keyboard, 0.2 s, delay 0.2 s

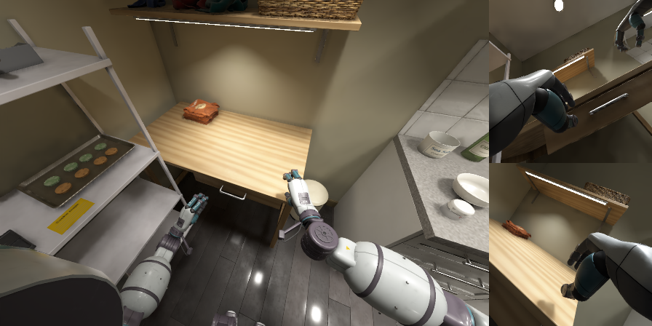R 181 572 384, -3 71 70, -2 -70 71, 50, tips 21 23 153, 30 93 155, 5 93 155. L -208 755 414, 51 22 83, -12 98 -18, 22, tips 21 -37 153, 30 -79 155, 6 -79 155. Base. Head 12 48. Camera 1506, 0 74 67, 100 0 0

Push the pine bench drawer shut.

R> x1 L> a5 r4 s10 z8 thumb 0 1 0 index 0 -2 0 middle 0 -2 0
